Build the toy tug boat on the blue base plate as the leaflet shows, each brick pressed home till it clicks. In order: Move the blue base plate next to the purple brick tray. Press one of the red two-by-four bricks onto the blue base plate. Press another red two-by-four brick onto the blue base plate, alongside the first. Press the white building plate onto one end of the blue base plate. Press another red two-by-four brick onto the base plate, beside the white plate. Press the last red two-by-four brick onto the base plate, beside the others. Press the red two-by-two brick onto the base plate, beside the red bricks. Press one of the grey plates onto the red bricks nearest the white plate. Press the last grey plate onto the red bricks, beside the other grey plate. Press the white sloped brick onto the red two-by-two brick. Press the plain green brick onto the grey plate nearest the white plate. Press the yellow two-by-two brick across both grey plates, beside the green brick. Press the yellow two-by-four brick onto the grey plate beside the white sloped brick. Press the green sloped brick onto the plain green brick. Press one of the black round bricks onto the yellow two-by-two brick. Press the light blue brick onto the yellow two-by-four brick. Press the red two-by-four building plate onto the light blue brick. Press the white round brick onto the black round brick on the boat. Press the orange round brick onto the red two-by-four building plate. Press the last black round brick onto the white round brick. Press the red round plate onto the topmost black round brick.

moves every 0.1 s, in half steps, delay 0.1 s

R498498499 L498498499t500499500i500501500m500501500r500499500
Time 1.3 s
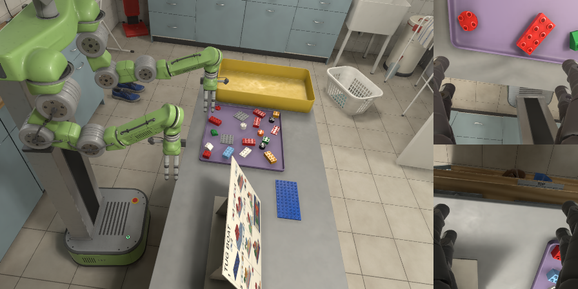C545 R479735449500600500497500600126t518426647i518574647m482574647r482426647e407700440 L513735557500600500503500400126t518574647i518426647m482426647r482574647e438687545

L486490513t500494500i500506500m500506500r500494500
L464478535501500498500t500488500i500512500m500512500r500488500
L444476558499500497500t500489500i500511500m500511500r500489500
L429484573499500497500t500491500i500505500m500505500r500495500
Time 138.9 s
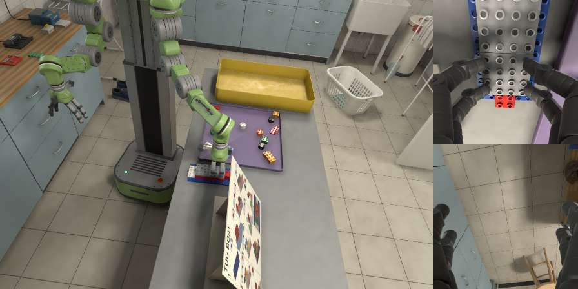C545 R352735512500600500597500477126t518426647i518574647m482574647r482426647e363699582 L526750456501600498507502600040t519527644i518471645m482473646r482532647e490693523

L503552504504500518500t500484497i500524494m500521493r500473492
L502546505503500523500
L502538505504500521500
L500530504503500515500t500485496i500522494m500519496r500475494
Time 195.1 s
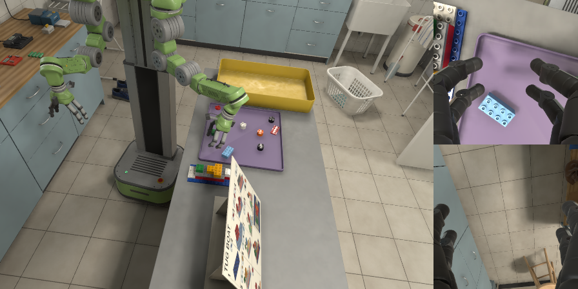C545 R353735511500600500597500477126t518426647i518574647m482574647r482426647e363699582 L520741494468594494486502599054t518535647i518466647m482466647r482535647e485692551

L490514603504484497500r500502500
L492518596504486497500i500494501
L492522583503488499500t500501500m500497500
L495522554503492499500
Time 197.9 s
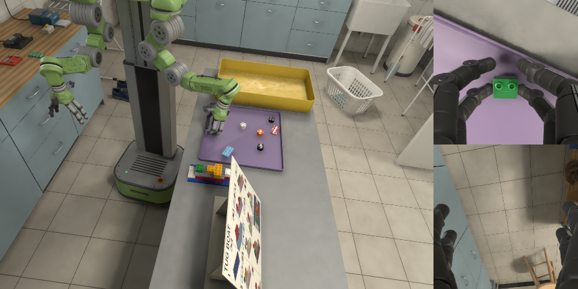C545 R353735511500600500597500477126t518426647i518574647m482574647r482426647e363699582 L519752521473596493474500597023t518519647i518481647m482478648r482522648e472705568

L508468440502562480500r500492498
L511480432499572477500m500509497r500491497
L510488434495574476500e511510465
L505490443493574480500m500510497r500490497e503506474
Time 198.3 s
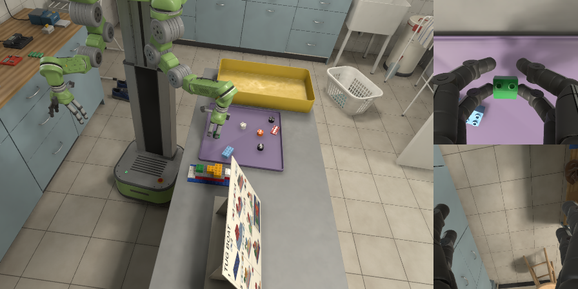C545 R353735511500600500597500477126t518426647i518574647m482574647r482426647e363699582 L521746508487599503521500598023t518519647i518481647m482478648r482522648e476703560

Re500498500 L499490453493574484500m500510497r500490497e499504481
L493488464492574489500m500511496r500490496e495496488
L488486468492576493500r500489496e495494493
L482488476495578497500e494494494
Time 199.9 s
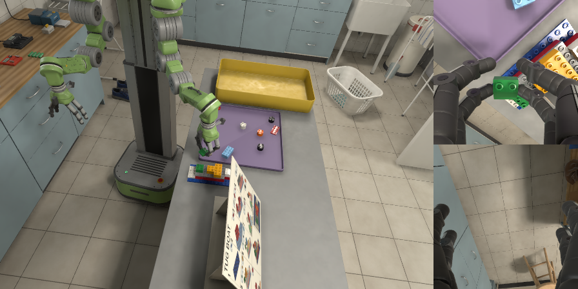C545 R353735511500600500597500477126t518426647i518574647m482574647r482426647e363699583 L514737472506600506557501418023t518519647i518481647m482479647r482521647e479697537

L488484445506572478500r500483494
L486488448503568479500m500517495
L486494455500562479500r500482494
L491502472499544486500
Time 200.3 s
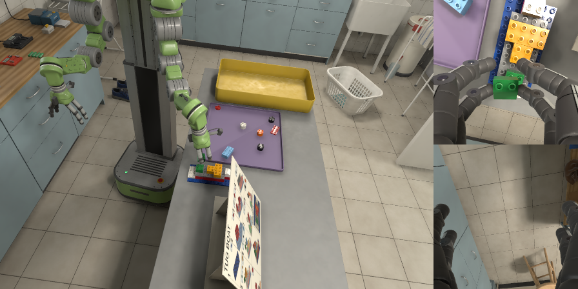C545 R353735511500600500597500477126t518426647i518574647m482574647r482426647e363699583 L512734460523597503508501400023t518519647i518481647m482479647r482521647e476700528

L495508488498524492500m500518494
L497506496r500481494
hold
Lm500519494
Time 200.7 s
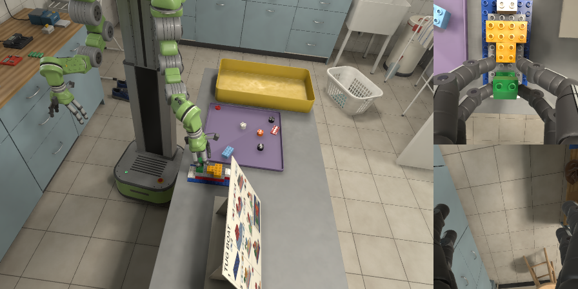C545 R353735511500600500597500477126t518426647i518574647m482574647r482426647e363699583 L511736456528596498492500400023t518519647i518481647m482479647r482521647e474705527

Lm500519493r500481493
L499500502501500498500m500520493r500480493
L499512502499500497500
L498522503497500496500r500480492
L498524503m500521492r500479492
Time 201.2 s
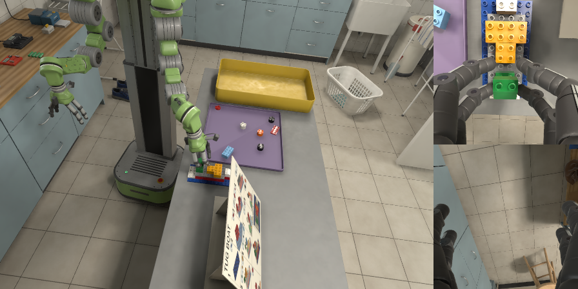C545 R353735511500600500597500477126t518426647i518574647m482574647r482426647e363699583 L511737456529596498492501400023t518519647i518481647m482479647r482521647e474706527

L498518503
L499514502
L501510503m500522492
Lr500478492
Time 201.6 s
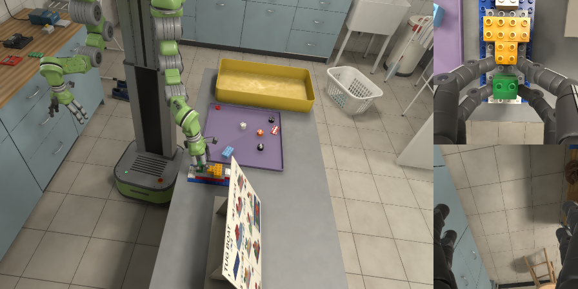C545 R353735511500600500597500477126t518426647i518574647m482574647r482426647e363699583 L511742456530595497492500400023t518519647i518481647m482479647r482521647e473709528

hold
Lm500523491r500478491
L499500502
L499502502r500477491
L499508502m500524491
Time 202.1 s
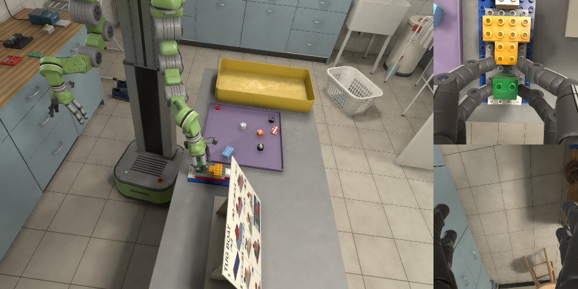C545 R353735511500600500597500477126t518426647i518574647m482574647r482426647e363699583 L511742456530595497492500400023t518519647i518481647m482479647r482521647e474709528

L499516502r500477491
L499520502
L501522503m500525490r500477491
L499524502r500476491
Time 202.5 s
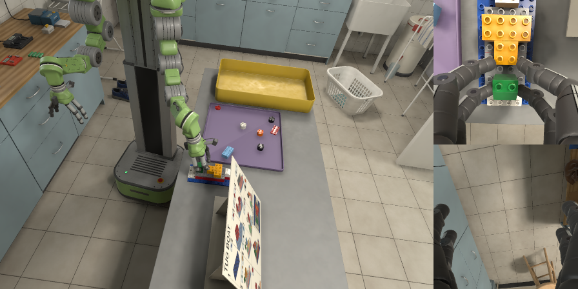C545 R352735511500600500597500477126t518426647i518574647m482574647r482426647e363699583 L511744456530595497492499400023t518519647i518481647m482479647r482520646e474710528

L499526502
L501522503r500476491
Lm500526491
L501512503r500476491
L501508503m500527490
L501504503r500475491
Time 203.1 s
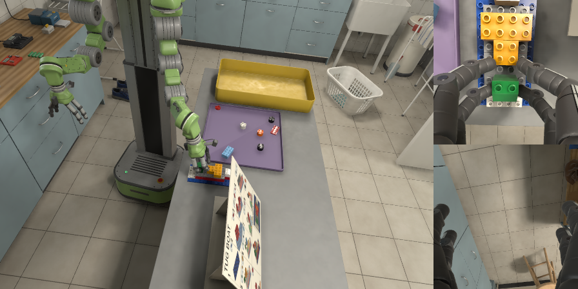C545 R352735511500600500597500477126t518426647i518574647m482574647r482426647e363699583 L511745456530595497492499400023t518519647i518481647m482479646r482520646e474710529

L500500504
Lm500528490
hold
L499502502r500474490
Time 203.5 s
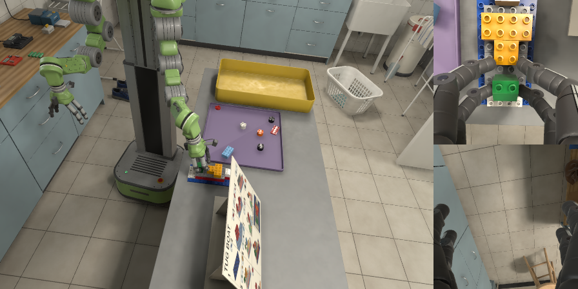C545 R353735511500600500597500477126t518426647i518574647m482574647r482426647e363699583 L511745456530595497492500400023t518519647i518481647m482479647r482521647e473710529

Lm500528489
Lt500503500i500497500m500525490r500476491
L499502502t500508500i500492500m500519491r500482492
L499500502t500513500i500487500m500512493r500489494
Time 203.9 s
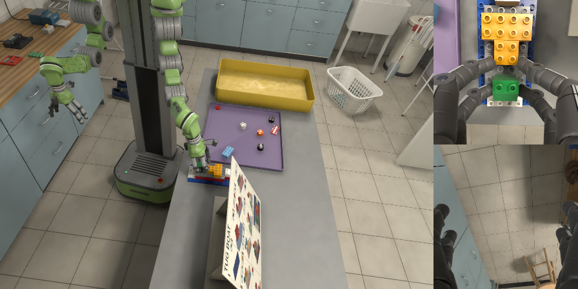C545 R352735511500600500597500477126t518426647i518574647m482574647r482426647e363699583 L511744456530595497492500400026t518521647i518479647m482479647r482521647e473710529

Lt500516500i500483500m500504495r500497496
L499496502t500517500i500482500m500495498r500506498
Lm500492499r500510499
Lm500488501r500513501
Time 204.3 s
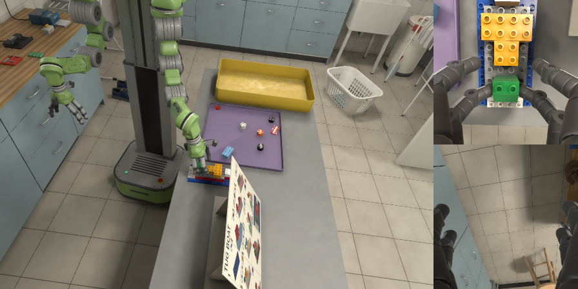C545 R353735511500600500597500477126t518426647i518574647m482574647r482426647e363699583 L511745456530595497492500400064t518541647i518460647m482477644r482524644e473710529

Lm500484502r500515502
L501496503m500485502r500513502
Lr500509501
L499498502
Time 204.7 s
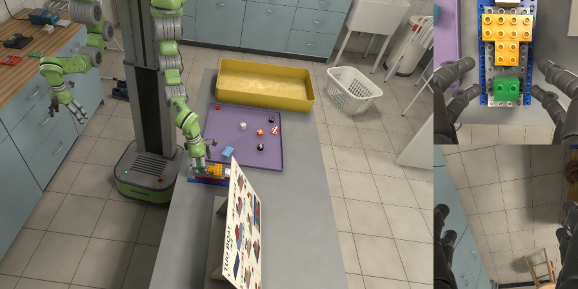C545 R353735511500600500597500477126t518426647i518574647m482574647r482426647e363699583 L511744456530595497492500400072t518544647i518456647m482460646r482541646e473710529

L499496502t500498500i500503500m500504500r500496500
L500476504500498500500t500492500i500508500m500511500r500490500
L508454509500494500500t500488500i500512500m500512500r500488500
L530448524499480502500t500488500i500512500m500511500r500489500
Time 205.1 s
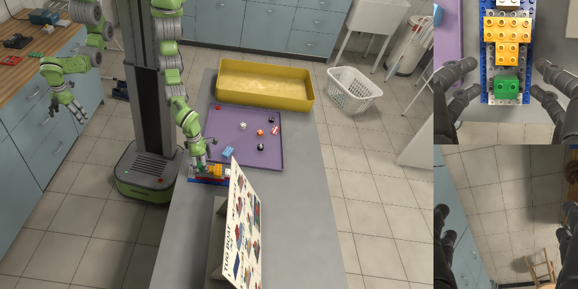C545 R353735511500600500597500477126t518426647i518574647m482574647r482426647e363699583 L511741457530595498493500400062t518539647i518461647m482464646r482537646e474709528

L555454540501466503500t500495500i500505500m500505500r500495500
L571476554501456503500t500495500i500505500m500504500r500496500
L579498559500452504500t500496499i500505499m500504499r500495499
L583510561500450504500t500488497i500516496m500514496r500485496
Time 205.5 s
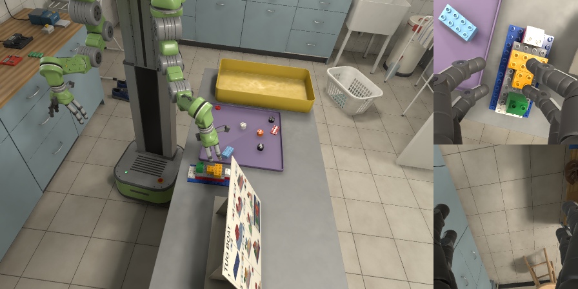C545 R353735511500600500597500477126t518426647i518574647m482574647r482426647e363699583 L524734466528596505520500402044t518530647i518470647m482472646r482529646e479703529

L583510561499448502500t500498500i500502500m500501500r500498500
L580510561499448502500t500502501m500497501r500503501
L579510563498448503500r500507502
L579510563498448503500m500497501
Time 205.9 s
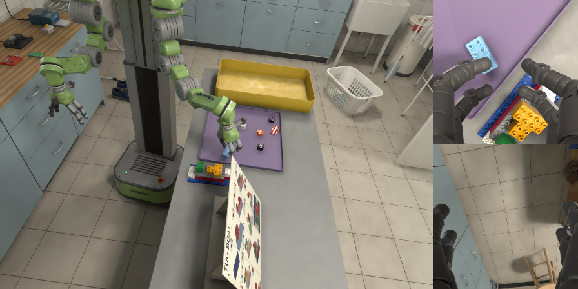C545 R353735511500600500597500477126t518426647i518574647m482574647r482426647e363699583 L542737479521597514556500417036t518526647i518474646m482475646r482525646e488700531

L582510562497448501500
L582510562497448501500
L582512562497448501500
L582510562497446501500
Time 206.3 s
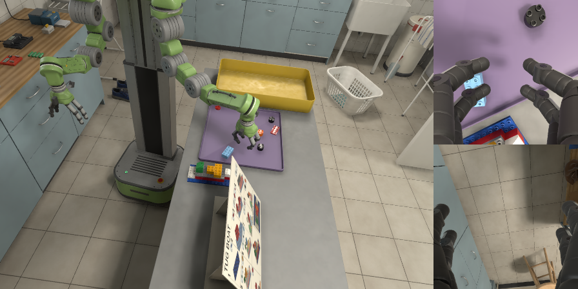C545 R353735511500600500597500477126t518426647i518574647m482574647r482426647e363699583 L560740492512597519584501445038t518527647i518473647m482473646r482527646e499696534

Re501502498 L580510561496446500500e556464515
L573514557497450498500
L564516550497458498500
L541518533497472498500
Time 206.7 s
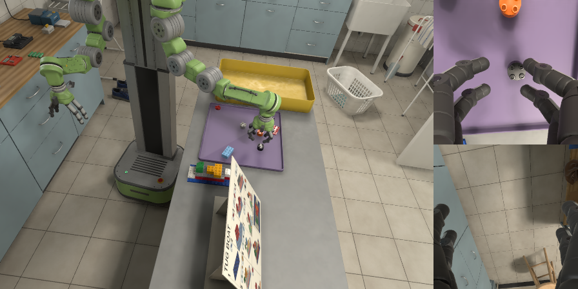C545 R353735511500600500597500477126t518426647i518574647m482574647r482426647e363699583 L577743505503598520598501482038t518527647i518473647m482473646r482527646e512689537

L518516517498488499500
L503510506499496497500
hold
hold
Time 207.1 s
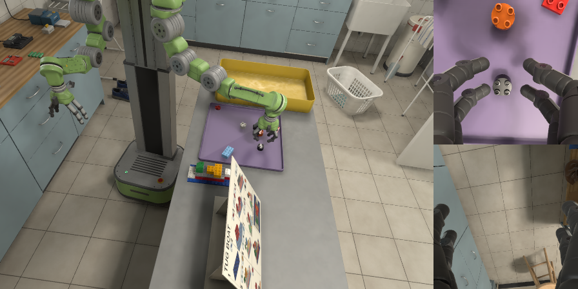C545 R353735511500600500597500477126t518426647i518574647m482574647r482426647e363699582 L582746508501598519600500492038t518527647i518473647m482473646r482527646e516688538

hold
L496512495500502500500
L491526488500504500500
L492526491
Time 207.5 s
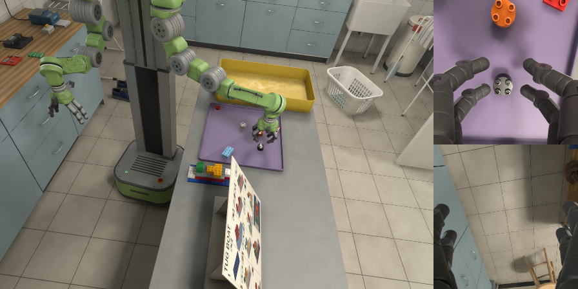C545 R353735511500600500597500477126t518426647i518574647m482574647r482426647e363699583 L581748507502598519600500491038t518527647i518473647m482473646r482527646e516689538

L495520497500502500500
L497510501
hold
L498498503
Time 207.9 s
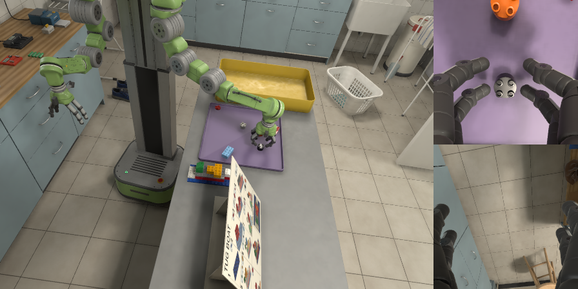C545 R353735511500600500597500477126t518426647i518574647m482574647r482426647e363699583 L580752505502598519599500489038t518527647i518473647m482473646r482527646e515691537

hold
Lt500497500i500503500m500502500r500498500
Lt500491500i500508500m500508500r500492500
L499500502t500488500i500512500m500512500r500488500
